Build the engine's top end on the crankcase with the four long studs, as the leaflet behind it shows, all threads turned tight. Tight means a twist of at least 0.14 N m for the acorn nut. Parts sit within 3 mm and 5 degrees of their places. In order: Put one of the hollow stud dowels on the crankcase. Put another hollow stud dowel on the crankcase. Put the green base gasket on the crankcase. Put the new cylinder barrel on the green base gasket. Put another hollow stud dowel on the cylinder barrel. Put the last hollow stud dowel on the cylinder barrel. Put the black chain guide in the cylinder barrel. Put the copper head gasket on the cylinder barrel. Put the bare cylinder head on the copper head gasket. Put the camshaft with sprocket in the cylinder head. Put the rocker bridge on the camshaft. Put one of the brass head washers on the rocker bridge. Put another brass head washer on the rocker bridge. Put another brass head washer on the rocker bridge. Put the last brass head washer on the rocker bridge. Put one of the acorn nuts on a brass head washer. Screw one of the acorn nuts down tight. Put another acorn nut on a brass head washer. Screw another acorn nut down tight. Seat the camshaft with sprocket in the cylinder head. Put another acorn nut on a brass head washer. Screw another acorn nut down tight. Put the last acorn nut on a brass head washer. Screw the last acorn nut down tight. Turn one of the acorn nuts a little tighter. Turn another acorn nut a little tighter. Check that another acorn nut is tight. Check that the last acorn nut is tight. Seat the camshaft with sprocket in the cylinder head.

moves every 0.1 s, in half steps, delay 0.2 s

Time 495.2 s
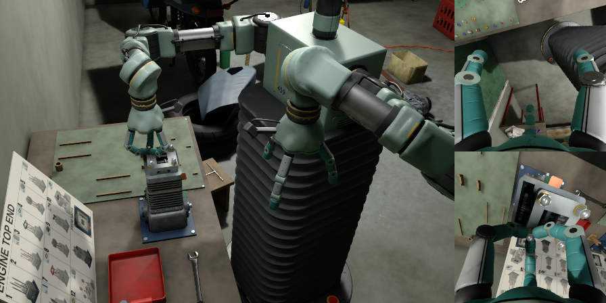C540 R453685473500600500492500400009t500488632i511507632m489506631e443641542 L536647410500600500448500586142t500582647i571459647m429459647e595610380

hold
R502496502500506500500
hold
hold
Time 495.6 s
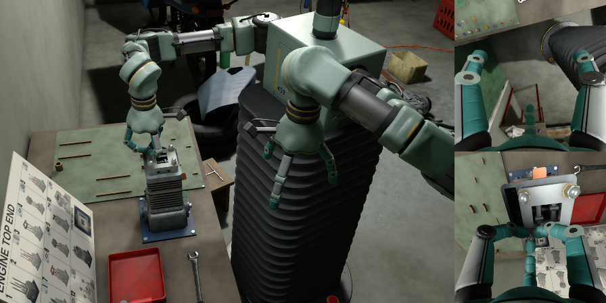C540 R453685473500600500460500408009t500488632i511506632m490506631e444644541 L536647410500600500448500586142t500582647i571459647m429459647e595610380

R499496504500496500500t500503498i496496497m504497497
R499496504500492500500t500500499i499500500m501500500
R499494504500480500500t500498500i501501500m499501500
R501494504500462500500t500497500i502501500m497502500
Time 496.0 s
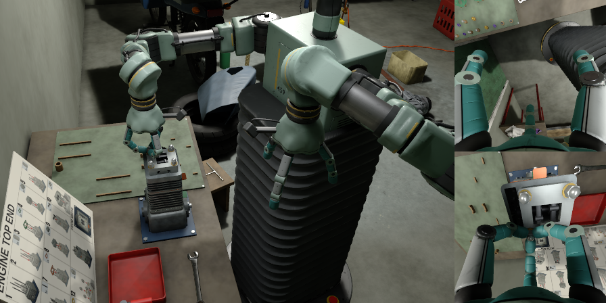C540 R453685473500600500461500408009t500488632i511506632m489506631e444644541 L536647410500600500449500586142t500582647i571459647m429459647e595610380

R502492502500426500500t500496500i503501500m496502500
R502490502500390500500t500497500
R500492502498368500500i502501500m499501500
R502494502498362500500t500499500m499500500
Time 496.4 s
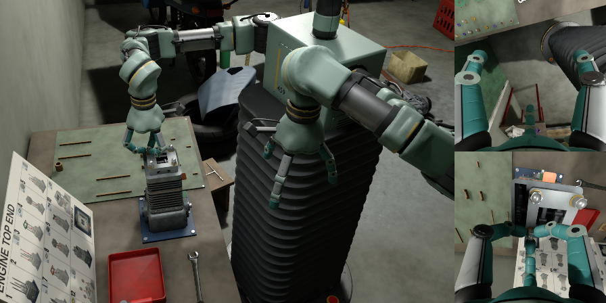C540 R453685473500600500492500400016t500484632i513508633m486508632e443642541 L536647410500600500448500586142t500582647i571459647m429459647e595610380

R502498502500360500500
R501498504500360500500i501500500
R501498504500360500500
R500496502500360500500
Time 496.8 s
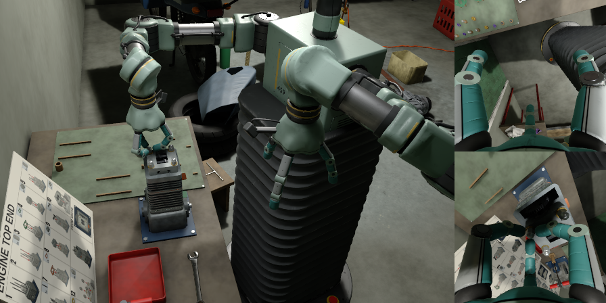C540 R453684473500600500571500429019t500483632i515509633m485508632e443635542 L536647410500600500449500586142t500582647i571459647m429459647e595610380

R502496502500360500500m499501501
R502496502500360500500
R501498504500360500500
R501498504500360500500e503484496
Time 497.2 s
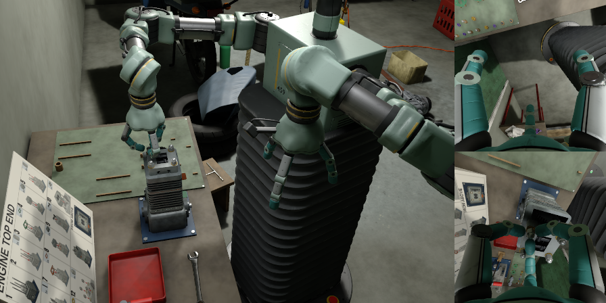C540 R453684473500600500600500510019t500482632i515509633m485509632e444628543 L536647410500600500449500586142t500582647i571459647m429459647e595610380

R502498502500360500500
R502498502500360498500
R502498502500360498500
R501496504498360500500
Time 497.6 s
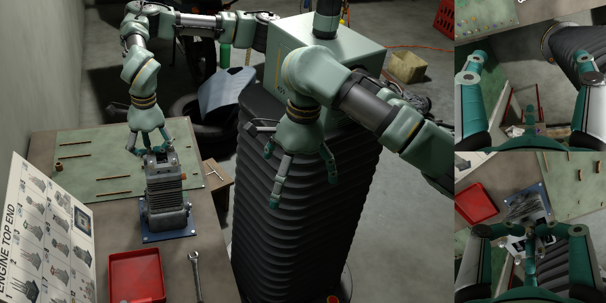C540 R453684473500600500556500583020t500482632i515509633m484509633e444624543 L536647410500600500448500586142t500582647i571459647m429459647e595610380

R501498504498360500500
R499496504498360500500
R499498504500360500500
R500496502500360500500
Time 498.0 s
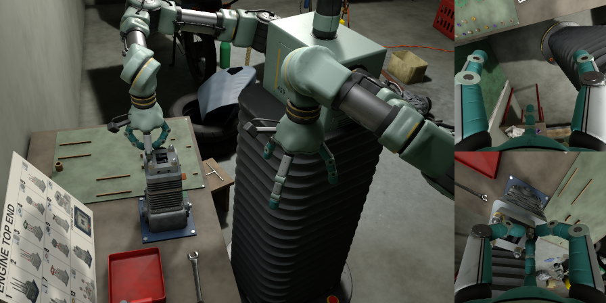C540 R453684473500600500471500596020t500482632i515509633m484509633e445619543 L536647410500600500449500586142t500582647i571459647m429459647e595610380

R502500502500360500500
R502502502500364500500
R501504504500384500500
R501504504500412500500
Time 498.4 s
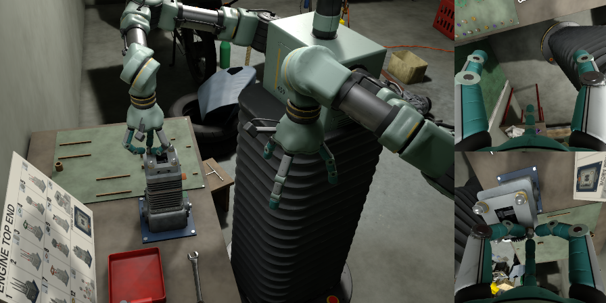C540 R453684473500600500408500539020t500482632i515509633m484509633e446615543 L536647410500600500449500586142t500582647i571459647m429459647e595610380

R501502504500450500500
hold
hold
hold
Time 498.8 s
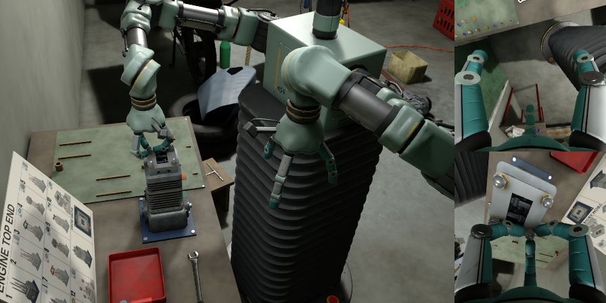C540 R453685473500600500401500490020t500482632i515509633m484509633e446614543 L536647410500600500448500586142t500582647i571459647m429459647e595610380

R500498502500506500500t500504500i496498500m504498500
R500498502500514500500t500505500m504497500
R500498502500532500500i495498500m505497500
R502496502498554500500t500499500i495498500m505497500
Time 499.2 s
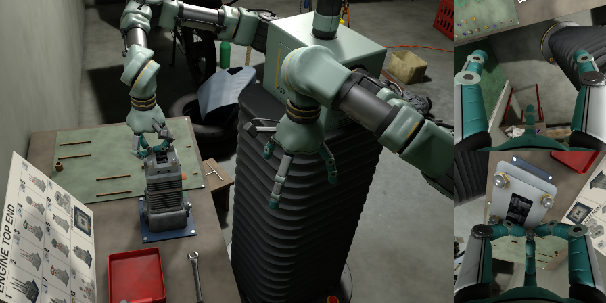C540 R453685473500600500400500491017t500484632i514508633m486508633e446614543 L536647410500600500449500586142t500582647i571459647m429459647e595610380

R502498502498586500500i499500500m505497500
R502498502500614500500t500502499i498498498m502499498
R502498502500630500500t500506497i494497495m506497494
R502498502500636500500t500508495i490495492m509495491
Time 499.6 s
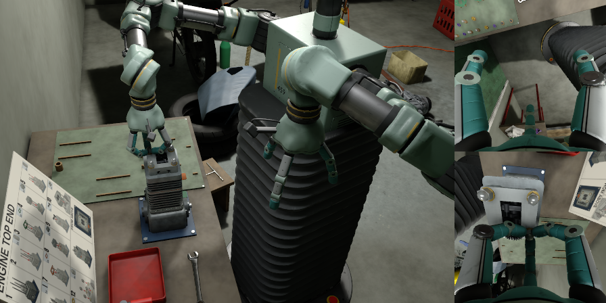C540 R453685473500600500405500530012t500484633i512507634m489506634e446615543 L536647410500600500449500586142t500582647i571459647m429459647e595610380

R502498502500636500500i490495493m510494492e494528499
R502496502500636500500t500506496
R502496502500638500500
R502496502500638500500
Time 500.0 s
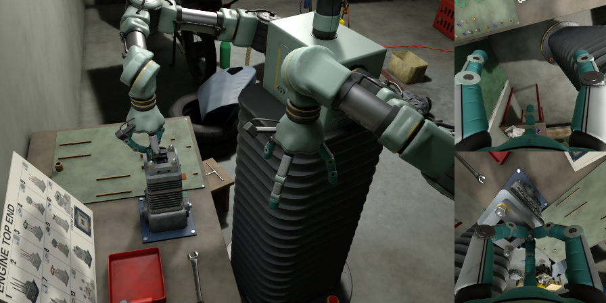C540 R453686473500600500459500591009t500487631i510506632m489506632e445618543 L536647410500600500449500586142t500582647i571459647m429459647e595610380

R502496502500636502500
R502496502500636502500
R500496500500636500500
R500496500500638500500
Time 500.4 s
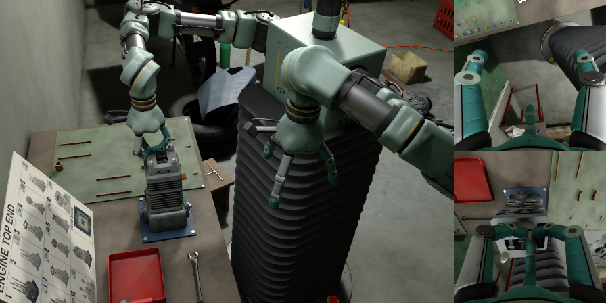C540 R453686473500600500543500590009t500487631i510506632m489506632e444623543 L536647410500600500448500586142t500582647i571459647m429459647e595610380

R500496500500638500500
R500496502500636500500
R500496502500636500500e498538491
R500496502500636500500
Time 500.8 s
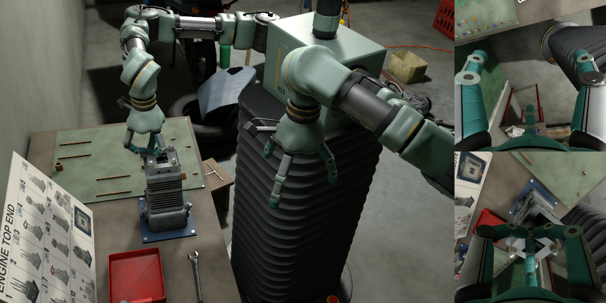C540 R453686473500600500596500526009t500488631i510507632m489506632e444627543 L536647410500600500449500586142t500582647i571459647m429459647e595610380

R500496502500638500500
R500496502500636500500m509495494
R500496502500636500500
R498496502500636500500
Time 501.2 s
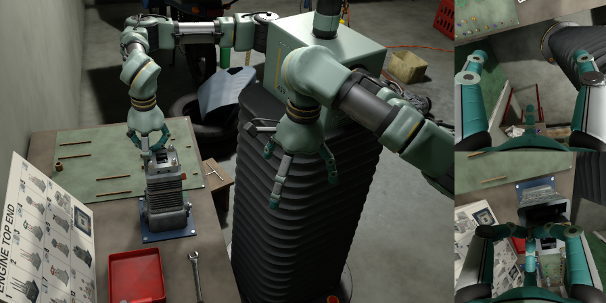C540 R453686473500600500583500444009t500488631i510507632m490506632e443634543 L536647410500600500448500586142t500582647i571459647m429459647e595610380

R498496502500638500500
R500496502500634502500
R500496502500616502500
R499496504500592500500
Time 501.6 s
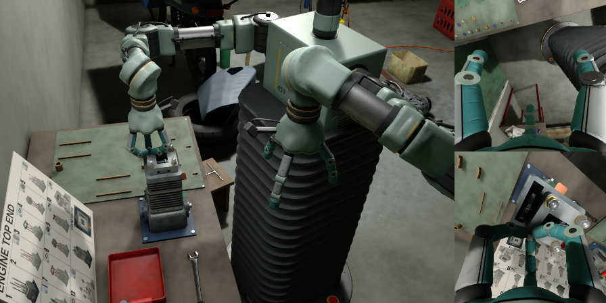C540 R453686473500600500512500401009t500487631i510506632m490506632e443639542 L536647410500600500448500586142t500582647i571459647m429459647e595610380

R499496504500556500500
hold
R499496504500506500500
Rt500506496i490496493m509496494
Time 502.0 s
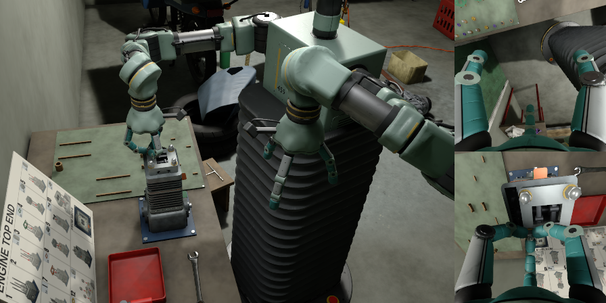C540 R453686473500600500461500408009t500487632i510506632m490506632e444644541 L536647410500600500448500586142t500582647i571459647m429459647e595610380

hold
Rt500505497i493497495m507497495
R499496504500496500500t500501499i497499498m503499498
R501494504500492500500t500499500i501500500m499500500
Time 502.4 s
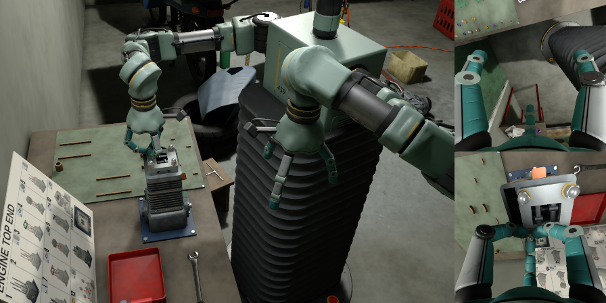C540 R453686473500600500459500409009t500487632i510506632m490506632e444644541 L536647410500600500449500586142t500582647i571459647m429459647e595610380

R501494504500478500500t500498500i502501500m498501500
R501492504500460500500t500497500i503501500m497502500
R502492502500424500500t500496500m497502500
R502490502500390500500t500498500
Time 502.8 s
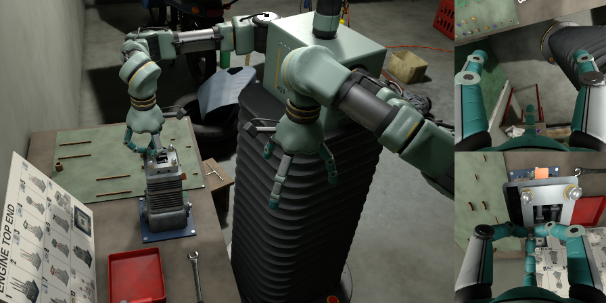C540 R453685473500600500467500406013t500486632i512508633m488507633e444643541 L536647410500600500449500586142t500582647i571459647m429459647e595610380

R502492502500368500500t500499500i502501500m497501500
R502494502500362500500
R502498502500362500500t500499501
R501498504500360498500
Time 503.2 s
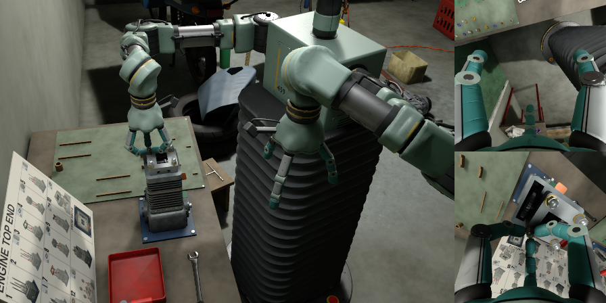C540 R453684473500600500534500406018t500483632i515508633m485509633e443637542 L536647410500600500449500586142t500582647i571459647m429459647e595610380

R501498504498360498500
R502496502498360500500e502476502
R502498502498360500500
R502498502500360500500
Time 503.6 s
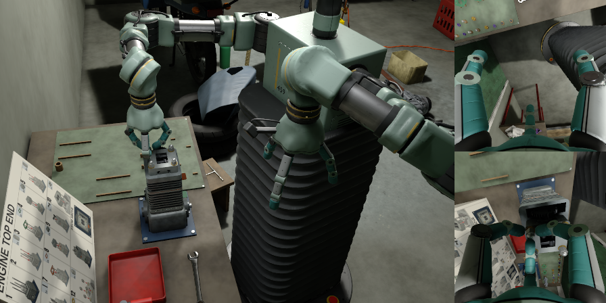C540 R453684473500600500594500466020t500482633i515509633m484509633e443631543 L536647410500600500448500586142t500582647i571459647m429459647e595610380

R502498502500360500500
R502496502500360500500
R501496504498360500500
R501498504498360500500
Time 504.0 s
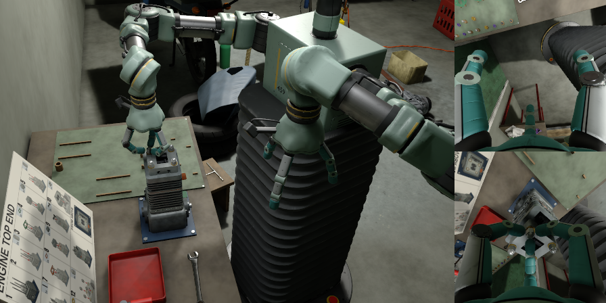C540 R453684473500600500586500551020t500482633i515509633m484509633e444626543 L536647410500600500449500586142t500582647i571459647m429459647e595610380

R501498504498360500500
R501498504500360500500
R500496502500360500500
R500496502500360500500
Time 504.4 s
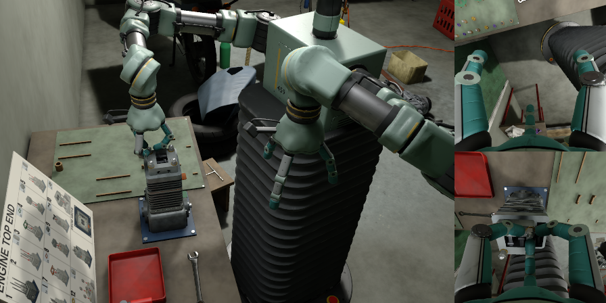C540 R453684473500600500515500599020t500482633i515509633m484509633e445621543 L536647410500600500448500586142t500582647i571459647m429459647e595610380

R502498502500358500500
R501498504500358500500
R501500504498360500500
R499500504498364500500
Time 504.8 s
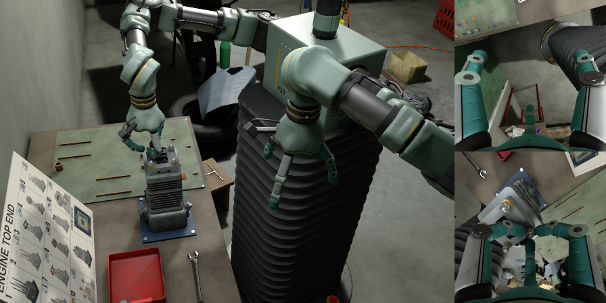C540 R453684473500600501433500574020t500482633i515509633m484509633e446617543 L536647410500600500449500586142t500582647i571459647m429459647e595610380

R501504504500386500500
R502504502500414500500
R502502502500450500500
hold
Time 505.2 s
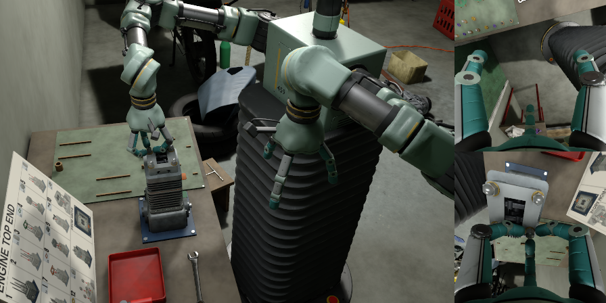C540 R453685473500600500400500504020t500482633i515509633m484509633e446614543 L536647410500600500448500586142t500582647i571459647m429459647e595610380

hold
hold
R501500504500506500500t500505500i496498500m504498500
R499500504500514500500i495497500
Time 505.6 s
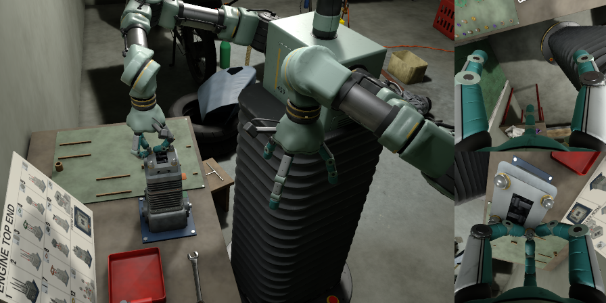C540 R453685473500600500401500489020t500482633i515509633m484509633e447613543 L536647410500600500449500586142t500582647i571459647m429459647e595610380

R499500504500534500500t500505500m505497500
R500498502500554500500t500505500i495497500m505497500e496516499
R502498502500584500500t500499500i500500499m505497500
R502498502500608500500t500501498i497499498m502499498
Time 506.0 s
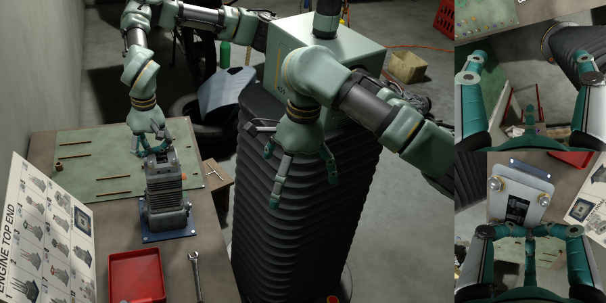C540 R453686473500600500400500502012t500486633i512507633m488507633e446614543 L536647410500600500449500586142t500582647i571459647m429459647e595610380

R499500504500622500500t500504496i494496495m505497495
R502498502500628500500t500508495i490494493m508495492
R502498502500628502500t500508495i489494492m509495492
R502496502500628502500i490495493m509495493
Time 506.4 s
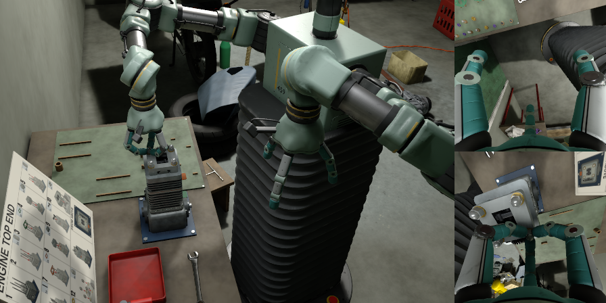C540 R453686473500600500423500564010t500486632i511506633m490506632e446617543 L536647410500600500449500586142t500582647i571459647m429459647e595610380

R502496502500628500500t500507496
R500496502500630500500
R500496502500630500500i491494493
R500496502500628502500
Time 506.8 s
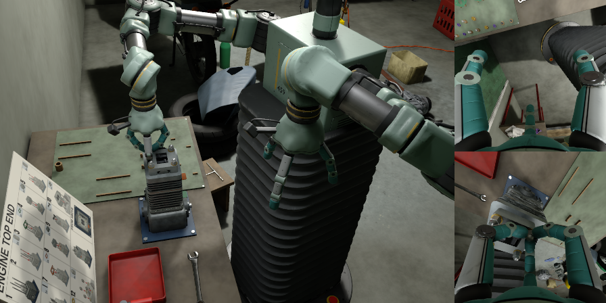C540 R453686473500600500493500600008t500487632i510506632m489505632e445620543 L536647410500600500449500586142t500582647i571459647m429459647e595610380

R500496502500628502500
R500496502500628500500e496528497
R500496502500630500500
R500496502500630500500
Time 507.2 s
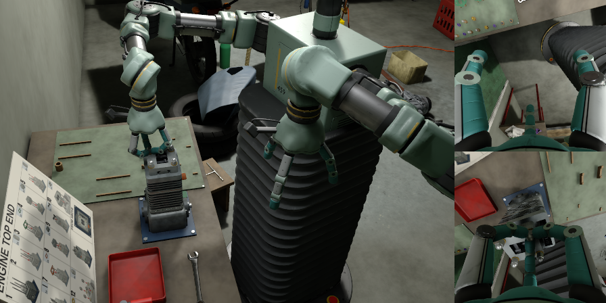C540 R453686473500600500567500574008t500488632i510507632m489506632e444624543 L536647410500600500448500586142t500582647i571459647m429459647e595610380

R500496502500628502500
R499496504500628500500
R499496504500628500500
R499496504500628500500
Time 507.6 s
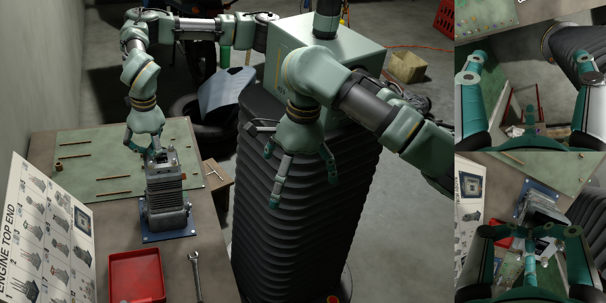C540 R453686473500600500600500502008t500488632i510507632m489506632e444629543 L536647410500600500449500586142t500582647i571459647m429459647e595610380

R500496502500628500500i492492493m510495493e500534492
R499496504500628500500
R499496504500630500500
R499496504500626500500
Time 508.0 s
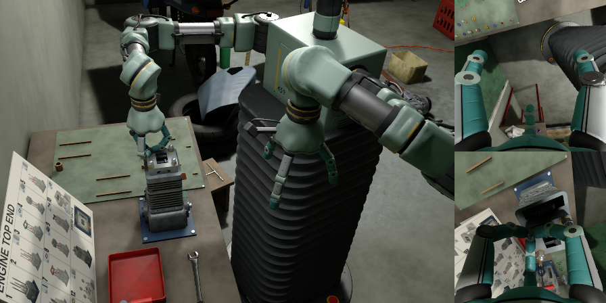C540 R453686473500600500571500429008t500488632i511506633m490506632e443634543 L536647410500600500448500586142t500582647i571459647m429459647e595610380

R501496504500612500500
R501496504500590500500
R501496504500554500500
R502496502500524500500i489495493m509493493
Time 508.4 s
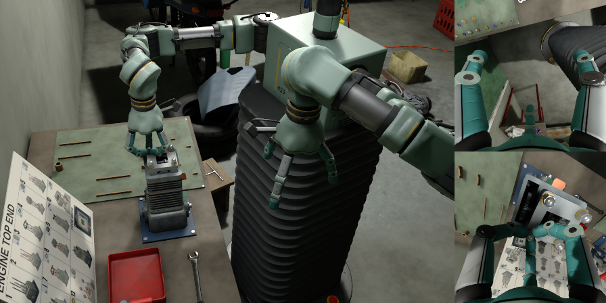C540 R453686473500600500503500400009t500488632i512505633m490507632e443640542 L536647410500600500449500586142t500582647i571459647m429459647e595610380

R502496502500506500500
hold
hold
R502496502500498500500t500503498i494498497m505496497
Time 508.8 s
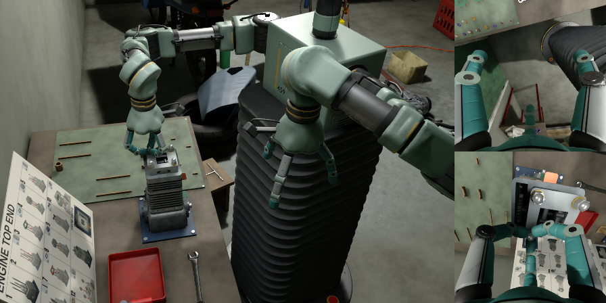C540 R453686473500600500486500401009t500488632i512504633m490507632e443641542 L536647410500600500449500586142t500582647i571459647m429459647e595610380

R502494502500492500500t500500499i499500500m501500500
R502494502500480500500t500498500i501501500m499501500
R502492502500462500500t500497500i503502500m497502500
R501492504500430500500t500496499i503502499m496502499
R501490504500402500500t500497500i504502500
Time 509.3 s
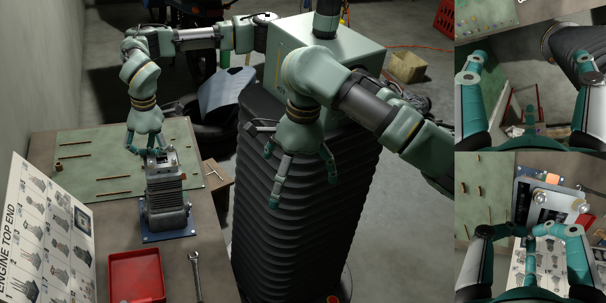C540 R453685473500600500494500400012t500486633i513505633m489507633e443641541 L536647410500600500449500586142t500582647i571459647m429459647e595610380

R501492504500382500500i502502500m497501500
R502494502498376500500i501502500
R500498502498374500500
R500498502500376500500i499501500m499500500e502478502
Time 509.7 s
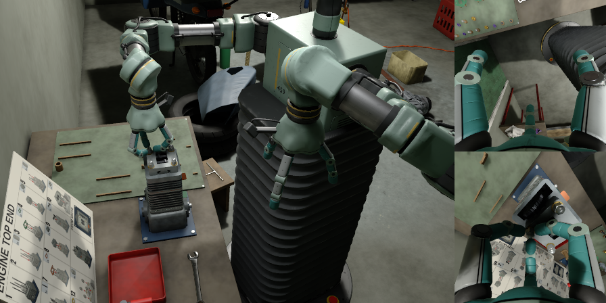C540 R453684473500600500553500415019t500482633i516507633m486509632e443635542 L536647410500600500448500586142t500582647i571459647m429459647e595610380

R502498502500376500500
R502498502500376500500
R502496502500374500500
R501496504500374500500
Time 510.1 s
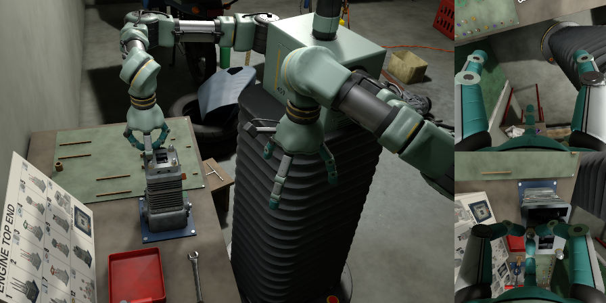C540 R453685473500600500597500478020t500482633i516509633m485509633e443631543 L536647410500600500449500586142t500582647i571459647m429459647e595611380

R501496504500374500500
R501498504500374500500
R502500502500376500500
R502502502500378500500
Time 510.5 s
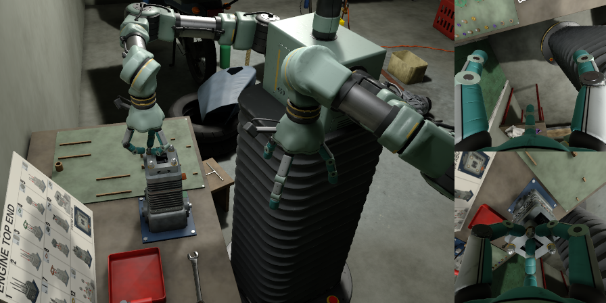C540 R453684473500600500584500554020t500482633i515509633m485509633e444625543 L536647410500600500449500586142t500582647i571459647m429459647e595610380

R502504502498396500500
R501504504498418498500
R501502504500452500500
R501500504500478500500
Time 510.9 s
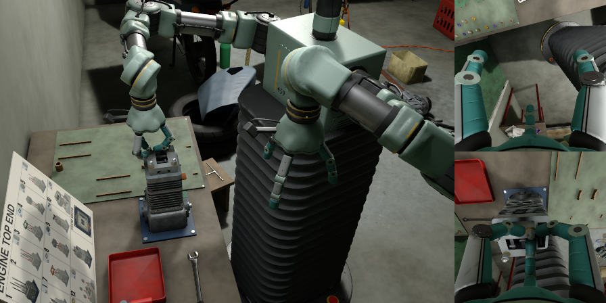C540 R453685473500600500528500596020t500482633i515509633m485509633e445622543 L536647410500600500449500586142t500582647i571459647m429459647e595610380

R502498502
hold
hold
Rt500504500i496498500m503498500
Rt500505500i495498500m504497500
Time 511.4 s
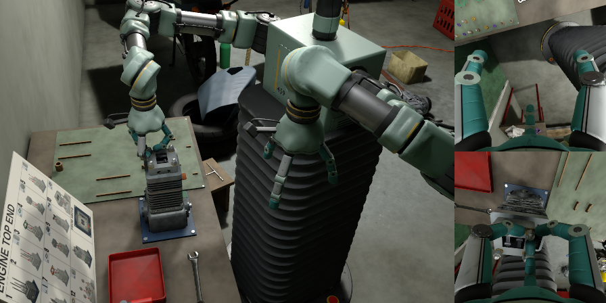C540 R453686473500600500513500599020t500482633i515509633m485509633e445621543 L536647410500600500449500586142t500582647i571459647m429459647e595610380

Rt500505500i495497500
Rt500505500i495497500m504497500
Rt500500499i499499499m501500499
Rt500510492i486492488m514492489
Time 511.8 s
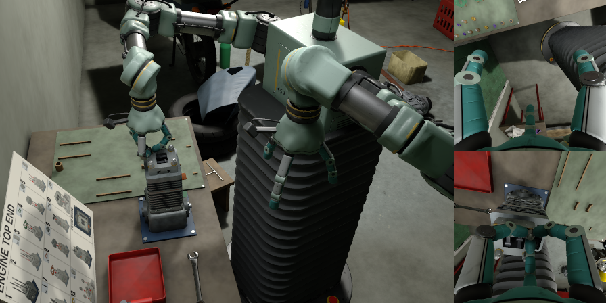C540 R453686473500600500514500599012t500487633i512507633m488507633e445621543 L536647410500600500449500586142t500582647i571459647m429459647e595610380

Rt500519483i475486473m525486474
Rt500524477i470483462m530483464
R502496502500504500500i471482463
R501496504500522500500t500521482i474483469m528486470
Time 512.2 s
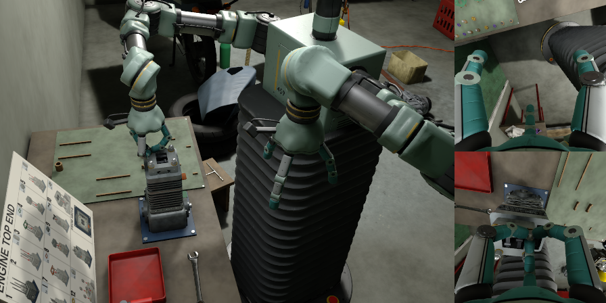C540 R453686473500600500514500599008t500489631i509507632m489505632e445621543 L536647410500600500449500586142t500582647i571459647m429459647e595610380

R499494504500542500500t500517486i477485475m525488476
R499494504500556500500t500516487i478485477m524488478
R499494504500560500500
R499496504500560502500
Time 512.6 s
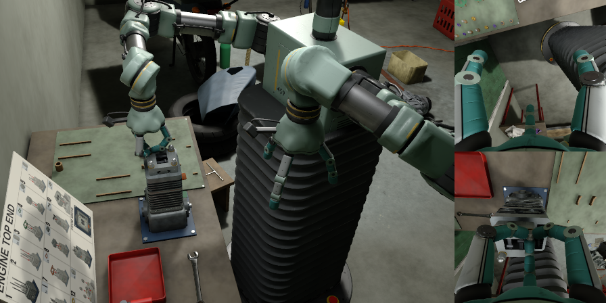C540 R453686473500600501530499596008t500489632i509507632m489505632e445622543 L536647410500600500448500586142t500582647i571459647m429459647e595610380

R500496502500560502500
R500496502500560502500t500518485i477484474m525488475
R500496502498560500500t500520483i475483470m527487471
R500496502500560500500t500518485i477484474m525488475e496520497
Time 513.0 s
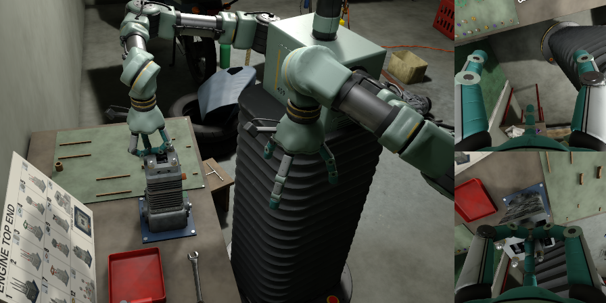C540 R453686473500600501563500578008t500489632i509507632m489505632e444623543 L536647410500600500448500586142t500582647i571459647m429459647e595610380

R500496502500560500500t500520483i475482470m527487471
R500496502500562500500t500522480i473481465m529486466
R502494502500562502500t500520483i475482470m528487471
R502494502500560502500t500521480i473481465m529486466
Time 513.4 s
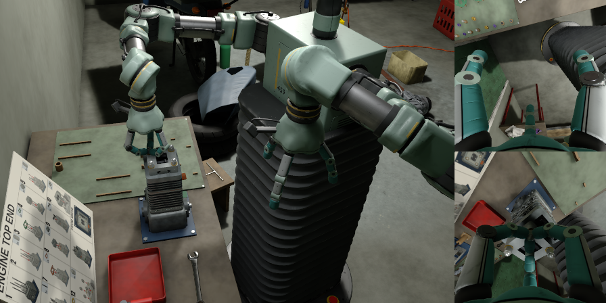C540 R453686473501600500587499548008t500489632i509507632m489505632e444626543 L536646410500600500448500586142t500582647i571459647m429459647e595610380

R502494502500560500500t500522479i472480463m530485464
R500494502500560500500
R500494502500558500500
R500494502500546502500
